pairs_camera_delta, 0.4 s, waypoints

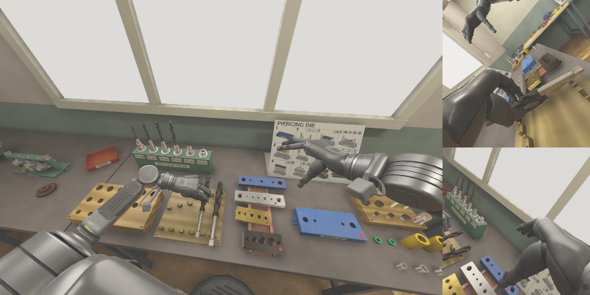R 205 52 434, -35 44 82, -32 -88 34, 96, tips 15 -12 123, 21 106 124, 4 106 125, -13 107 122, -28 104 102. L -70 203 591, 52 60 61, -85 28 46, 15, tips 15 -31 124, 24 -61 125, 7 -61 124, -10 -40 58, -22 -41 53. Base. Head 21 41. Camera 626, 0 -76 -66

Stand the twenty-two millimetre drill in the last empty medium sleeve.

R: position x=+0 y=+0 z=+0 rotation rx=-0.1 ry=+0.0 rz=+0.0 | L: position x=-25 y=-73 z=-12 rotation rx=+17.8 ry=-2.4 rz=-1.5 grip=-15 thumb thumb_x=+2 thumb_y=-27 thumb_z=-10 index index_x=-2 index_y=+12 index_z=-4 middle middle_x=-1 middle_y=+11 middle_z=-5 ring ring_x=+0 ring_y=-1 ring_z=-2 little little_x=+0 little_y=-1 little_z=-2 | base forward=+0 left=+0 turn_left=+0.0 | head pan=+0.1 tilt=+0.0
